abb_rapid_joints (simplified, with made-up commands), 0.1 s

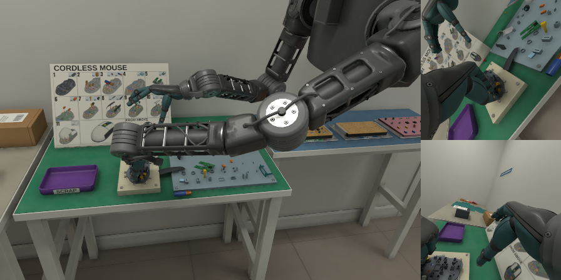R joints 7 12 -29 109 -34 -54 66, 596 -118 165, 60 12 -79, 78 -33 53, 96, tips 15 -12 123, 21 106 124, 4 106 125, -13 107 122. L joints 55 9 -57 39 93 -66 -101, 633 35 40, 21 -13 -97, 29 95 -7, 0, tips 15 -37 125, 16 -57 126, 7 -44 68, -10 -41 60. Torso joints 423. Base. Camera 581 784 587, -19 -84 -50, -98 19 5
T_ROB_R: MoveAbsJ [6.9,11.7,-28.9,109.5,-33.6,-53.9,65.7], v10, fine, tool0;
T_ROB_R: g_MoveTo 96.0;
T_ROB_R: Set_thumb [15.0,-12.1,123.1];
T_ROB_R: Set_index [21.1,105.7,124.2];
T_ROB_R: Set_middle [4.0,106.4,125.3];
T_ROB_R: Set_ring [-12.5,106.7,121.6];
T_ROB_L: MoveAbsJ [55.5,9.1,-57.5,38.9,92.7,-65.6,-101.3], v10, fine, tool0;
T_ROB_L: g_MoveTo 0.0;
T_ROB_L: Set_thumb [15.2,-36.9,124.7];
T_ROB_L: Set_index [15.8,-57.1,125.9];
T_ROB_L: Set_middle [6.5,-43.7,68.3];
T_ROB_L: Set_ring [-9.9,-41.1,60.5];
Set_torso [423.4];
Set_base [0.0,0.0,0.0];

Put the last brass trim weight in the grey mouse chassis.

T_ROB_R: Set_thumb [14.9,-12.0,123.1];
T_ROB_R: Set_index [21.1,105.6,124.3];
T_ROB_R: Set_ring [-12.6,106.7,121.6];
T_ROB_L: MoveAbsJ [55.5,8.7,-57.4,38.1,92.7,-65.5,-101.8], v40, fine, tool0;
T_ROB_L: g_MoveTo 0.1;
T_ROB_L: Set_thumb [15.8,-41.6,123.5];
T_ROB_L: Set_index [16.2,-52.6,124.6];
T_ROB_L: Set_middle [6.5,-43.5,68.4];
T_ROB_L: Set_ring [-9.9,-40.7,60.8];
